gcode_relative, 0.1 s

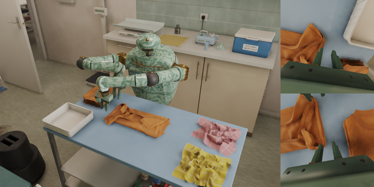R 412 -120 77, 24 0 -97, 1 -100 0, 28. L 562 -118 76, -6 -12 -99, 1 -99 12, 28. Base. Camera 1610 735 1001, -75 -41 -52, -48 88 -2

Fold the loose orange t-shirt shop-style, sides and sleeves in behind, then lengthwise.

T1 G91 G1 X-0.3 Y5.9 Z6.5
T2 G91 G1 X0.2 Y5.3 Z6.5 A1.4 B0.0 C0.0 S28.1
